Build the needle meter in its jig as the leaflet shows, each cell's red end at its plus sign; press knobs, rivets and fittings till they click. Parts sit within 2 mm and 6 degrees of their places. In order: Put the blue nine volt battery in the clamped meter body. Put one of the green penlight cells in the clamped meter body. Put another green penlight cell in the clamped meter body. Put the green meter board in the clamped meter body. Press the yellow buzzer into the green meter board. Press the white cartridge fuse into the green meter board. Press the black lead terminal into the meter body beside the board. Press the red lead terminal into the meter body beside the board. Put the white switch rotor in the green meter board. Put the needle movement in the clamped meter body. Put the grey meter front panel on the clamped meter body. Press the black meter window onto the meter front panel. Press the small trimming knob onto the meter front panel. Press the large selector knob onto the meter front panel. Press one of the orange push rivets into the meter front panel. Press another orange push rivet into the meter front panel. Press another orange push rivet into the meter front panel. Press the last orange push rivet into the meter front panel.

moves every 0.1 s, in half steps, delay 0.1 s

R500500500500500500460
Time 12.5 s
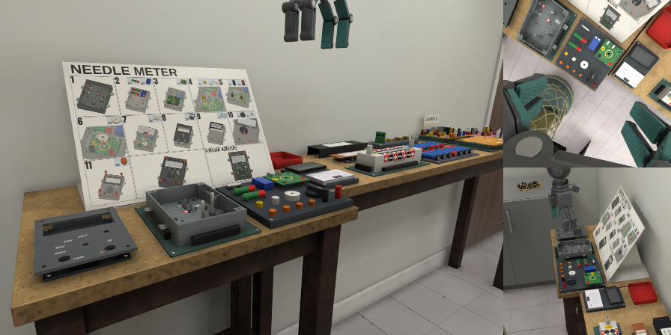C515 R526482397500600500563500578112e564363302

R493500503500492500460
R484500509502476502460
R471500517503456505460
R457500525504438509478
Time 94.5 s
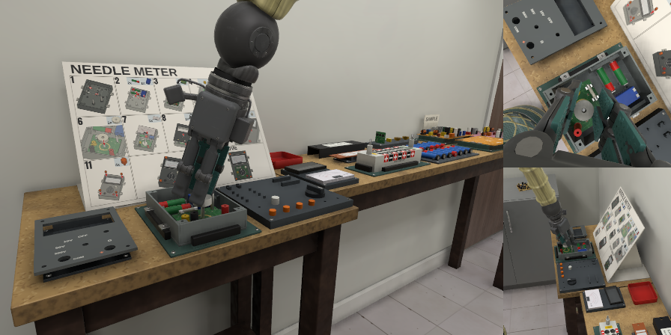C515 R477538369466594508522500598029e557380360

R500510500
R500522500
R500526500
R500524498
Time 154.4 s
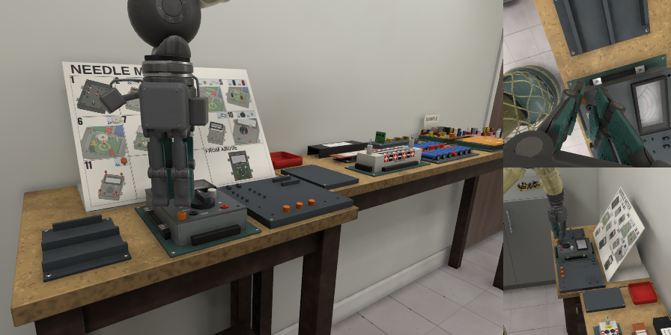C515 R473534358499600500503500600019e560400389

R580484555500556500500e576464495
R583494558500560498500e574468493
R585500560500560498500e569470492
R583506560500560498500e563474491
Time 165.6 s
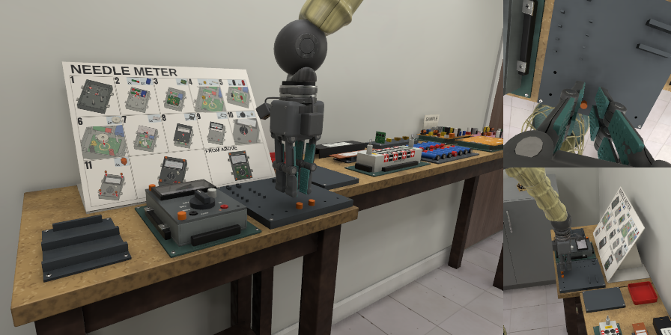C515 R518542389499600500584500555020e592390389

R500526498
R500526498
R500516500
R500508500
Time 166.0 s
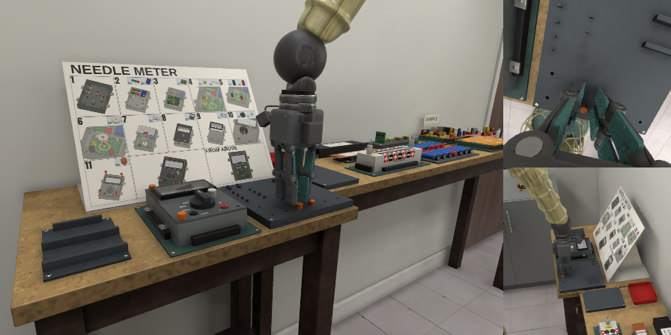C515 R518546389500600500584500555020e588391390

R500506500
hold
hold
hold
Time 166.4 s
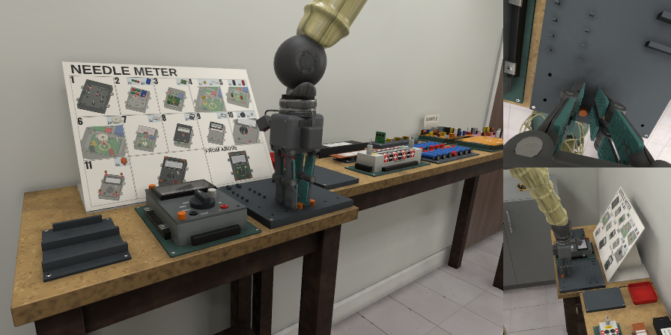C515 R518548389499600500584500555020e586391390

R500498498500500500480
hold
hold
hold
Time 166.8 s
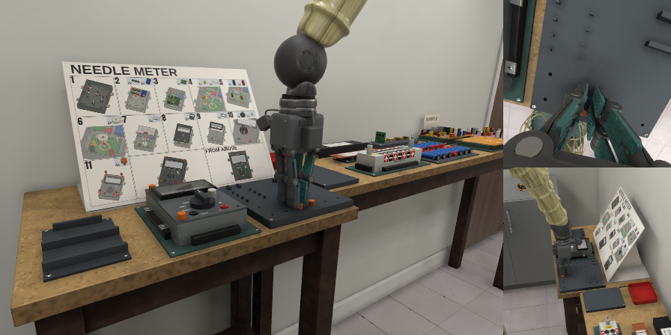C515 R518548389499600500584500555011e586391390

R500490500e512498502
R500472500e529492499
R498452500e544486494
R494436499e555482490
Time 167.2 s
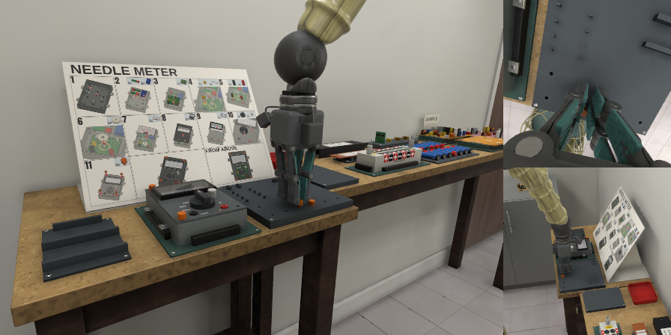C515 R518545389499600500584500555010e589390390

R475434506e540488493
R446442517e508498499
R418458524e472510507
R402476527e447520513
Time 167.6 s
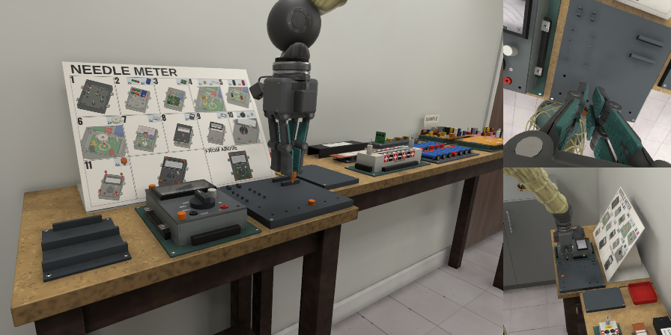C515 R512532391499600500584501555010e596388388

R395490528e432526516
R395498530
R397506530
R399516529e423538512
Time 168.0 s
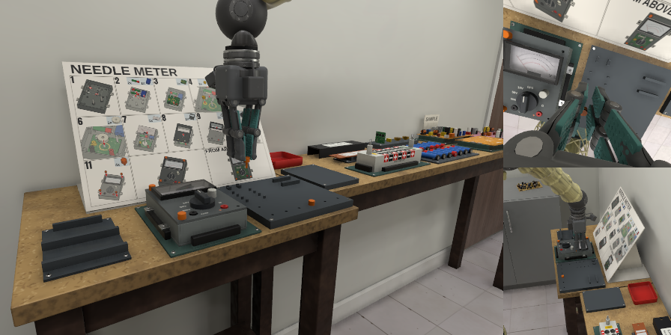C515 R491528397500600500584500555010e583393391

R414522525
R440528518502498502500
R466526510
R483520503
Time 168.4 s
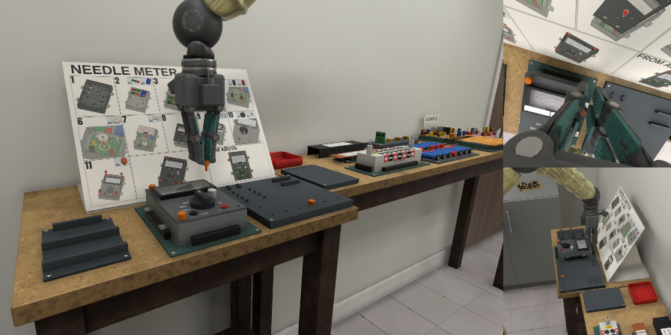C515 R473532402500600500583500555010e568401393

R494514501
R500508502
R500504500
hold
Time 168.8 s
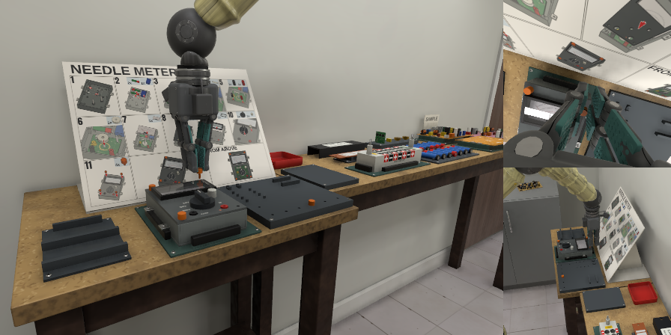C515 R471536403499600500583501556010e564403394

hold
hold
R502502500
R502508500500502500500
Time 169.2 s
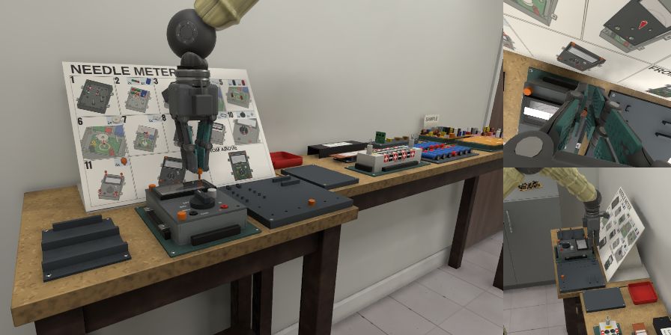C515 R471536403499600500583501555010e564403394

R502512500
R500512500
R500512500
R500512500
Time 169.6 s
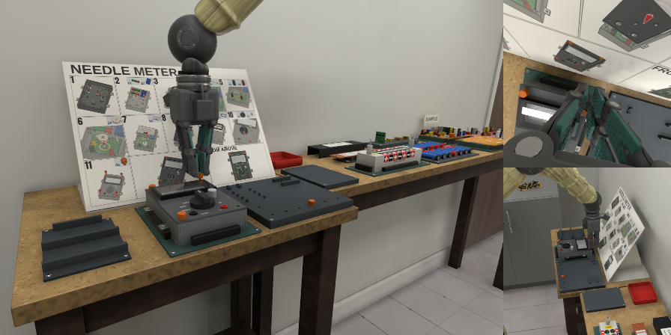C515 R471538403499600500584501555010e563404394

R500508500
hold
hold
R500506498
R500514498e497510508
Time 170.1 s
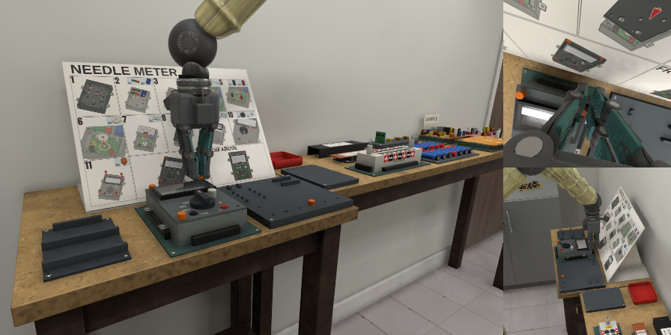C515 R471540403499600500584501555010e562404394

R500518500
R500524500
R500526500
R500524500
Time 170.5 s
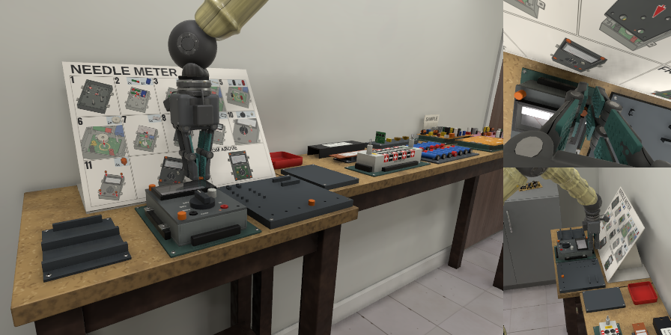C515 R471540403499600500584501555010e562405395

R500512500
R500500500
R500496500
hold
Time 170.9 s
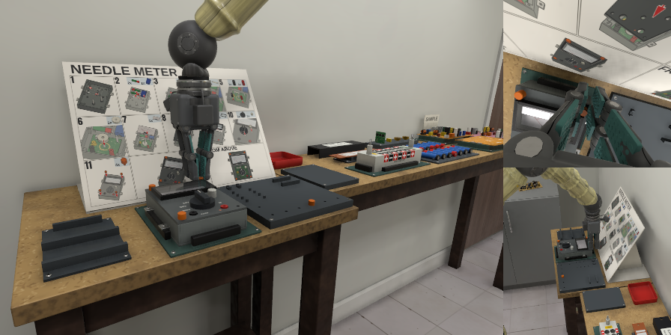C515 R471540403499600500584501555010e563405395

hold
R500500500
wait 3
R500500500500500500510
R500500500500500500509
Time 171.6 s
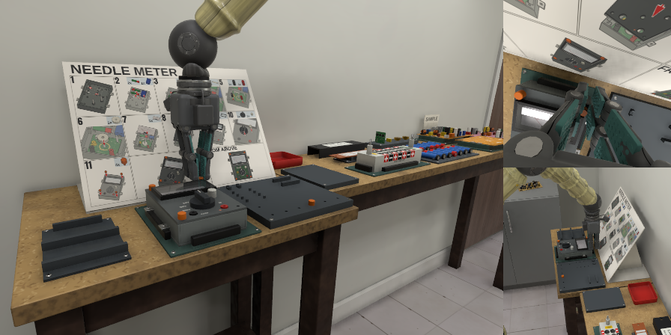C515 R471540403499600500584501555010e562405395

hold
hold
hold
hold
R500478498
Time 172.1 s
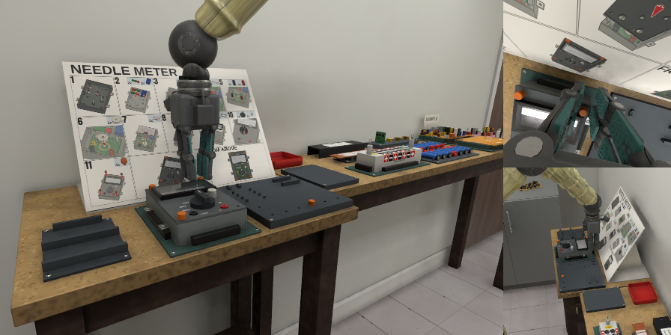C515 R471540403499600500584501555020e562405395

R505456497500502500500
R525442494500514500500
R550446491500526500500e553456479
R577460488500540500500e562448473
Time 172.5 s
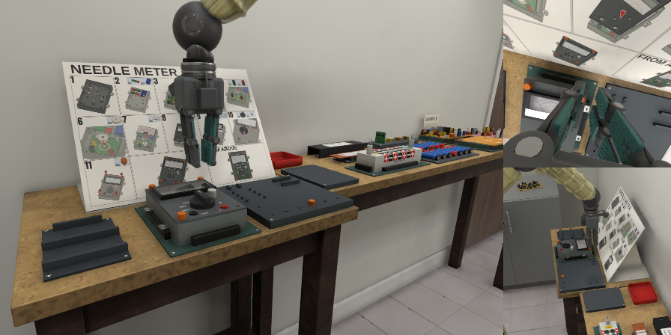C515 R475531402499600500587501549020e567400392

R594476484500548500500e562444462
R603488482500552500500e556446457
R603496482498554498500e551450456
R604500484498556498500e545454453
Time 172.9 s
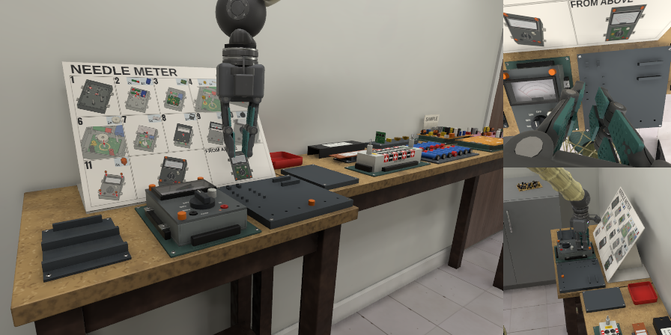C515 R495527399498600501599502515020e580388385

R605502482500556498500e543456451
R603508482500554498500e536460449
R599516483500552498500e523466453
R584532487500544498500e502478468
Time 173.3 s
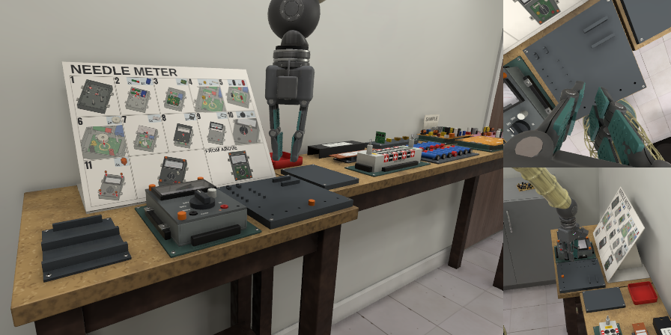C515 R517528395499600500597501475020e590379374

R563546489500532498500e480492484
R536552494498518498500e463506501
R513546498e459514511
R502532498500502500500e468512510
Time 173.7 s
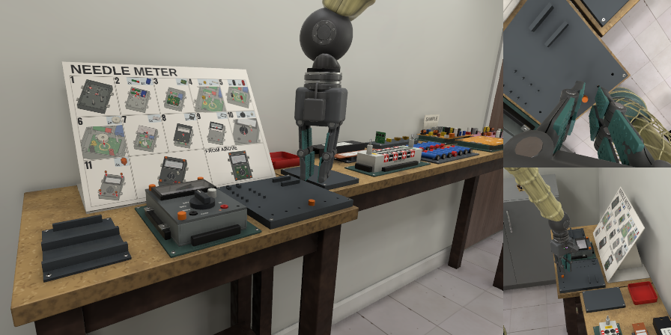C515 R529538394499600500590501456020e587377371

R500518498e481508507
R500508500
R500504500
R500502500
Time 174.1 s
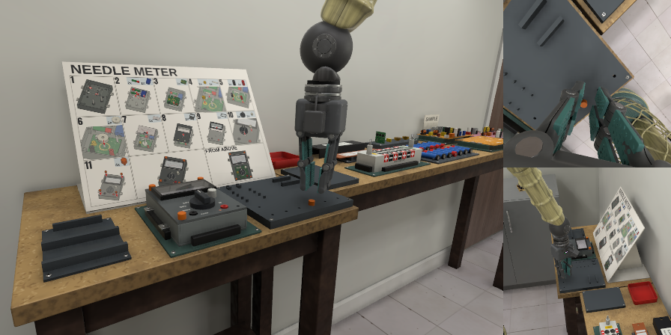C515 R529542394499600500589501455020e583379373

hold
hold
hold
R498514500
R498528500
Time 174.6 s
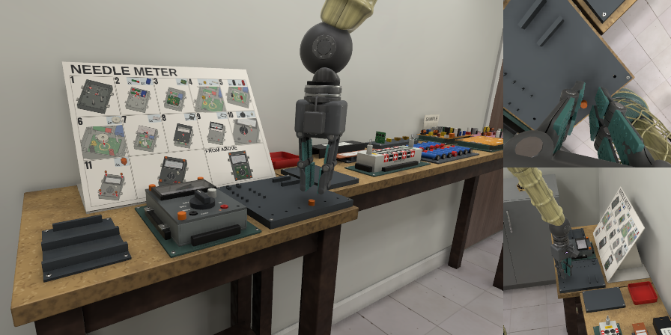C515 R529542394499600500589501455020e583379373

R500528500
R500518500
R500508498500498500500
R500506498
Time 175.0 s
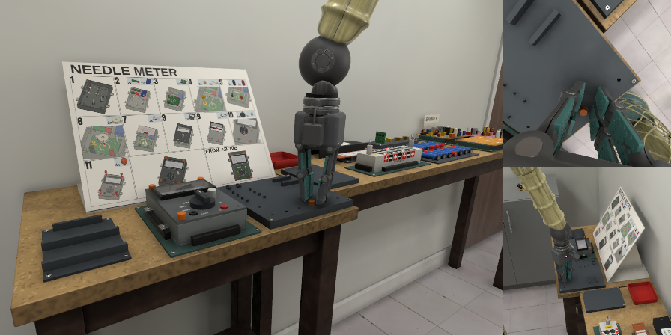C515 R529547394499600500589501455020e577381374

hold
hold
hold
hold
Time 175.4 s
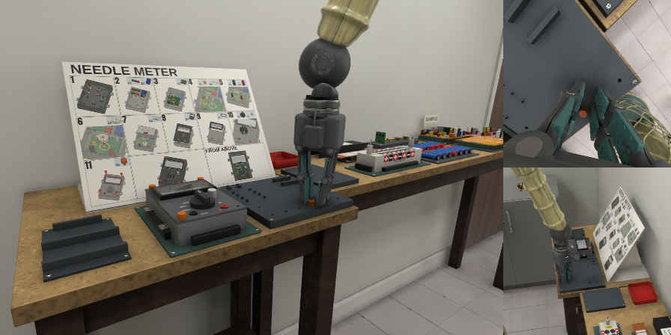C515 R529548394499600500590501456020e577382375

hold
R498498500500500500481
hold
R500500500
hold
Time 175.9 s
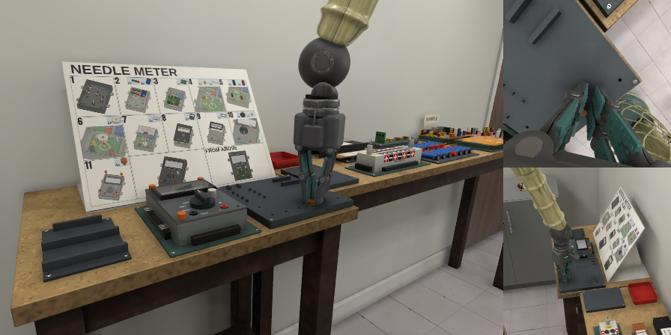C515 R528548394499600500590501456011e577382375

R500490498
R498470498
R488454490e531478477
R465446478e521478471
